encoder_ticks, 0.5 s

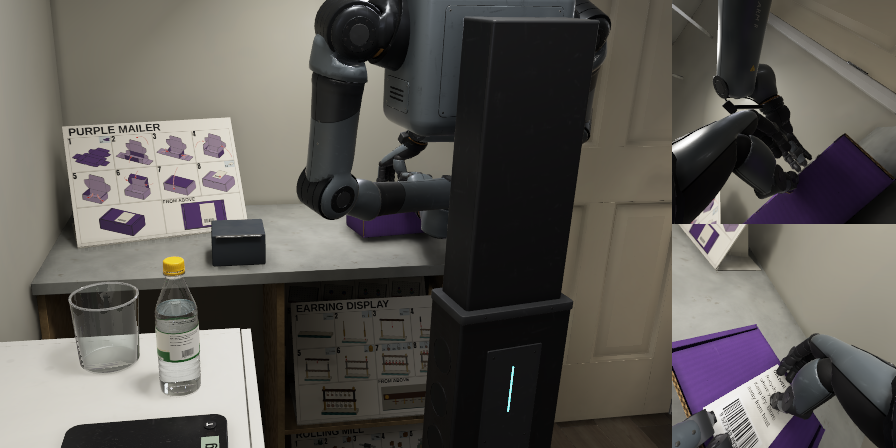R joints 28 34 -50 93 33 -59 30, 570 -94 941, -15 -1 -99, 90 41 -14, 26, tips 17 26 124, 26 69 125, 6 69 125, -14 67 121. L joints 7 9 -69 90 91 64 -86, 460 -98 959, 85 -2 -53, -52 14 -84, 30, tips 16 -23 123, 26 -70 125, 6 -70 125, -15 -70 121. Torso joints 846. Base. Camera -1048 625 1457, 89 -31 -33, -32 -95 2
2372,2439,1480,3104,2418,1380,2385,26,17,26,124,26,69,125,6,69,125,-14,67,121,2127,2152,1268,3068,3083,2782,1065,30,16,-23,123,26,-70,125,6,-70,125,-15,-70,121,846,0,0,2048

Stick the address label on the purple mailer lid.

2377,2429,1472,3075,2432,1383,2375,37,17,26,124,27,79,126,6,78,128,-14,67,121,2132,2150,1275,3061,3089,2776,1067,30,16,-23,123,25,-70,125,6,-70,125,-14,-69,121,845,0,0,2048
